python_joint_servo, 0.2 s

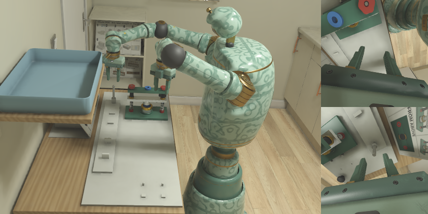R joints 106 27 -102 68 -112 105 -69, 588 -200 166, -1 -1 -100, 97 -26 0, 42. L joints 125 9 -104 110 139 -86 -4, 348 -14 205, 0 0 -100, -84 55 0, 48. Torso joints 346. Base. Camera 474 1469 964, -7 -86 -50, -100 5 7
right.servo_j([1.856, 0.475, -1.786, 1.187, -1.957, 1.830, -1.198])
right.gripper.move(0.042)
left.servo_j([2.186, 0.162, -1.823, 1.928, 2.431, -1.509, -0.074])
left.gripper.move(0.048)
torso.move(0.346)
base.move(0.000, 0.000, 0.000)

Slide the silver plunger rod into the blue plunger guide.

right.servo_j([1.857, 0.476, -1.786, 1.188, -1.957, 1.830, -1.198])
left.servo_j([2.246, 0.164, -1.911, 1.951, 2.436, -1.399, 0.227])
